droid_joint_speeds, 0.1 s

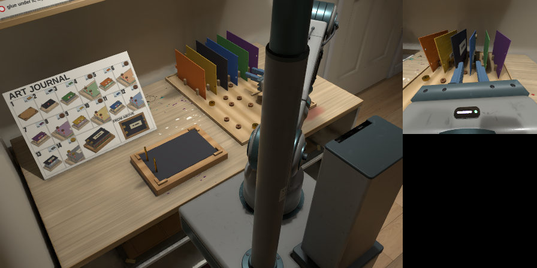R joints 58 59 5 103 112 73 10, 567 -361 105, 98 16 -9, 16 -98 8, 28. Torso joints 555. Base. Camera -352 448 863, 64 -39 -66, -56 -83 -5

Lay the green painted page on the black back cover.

[0.03, 0.26, 0.15, -0.37, 0.41, -0.09, 0.10, 0.74, 0.000, 0.000, 0.000, 0.00]
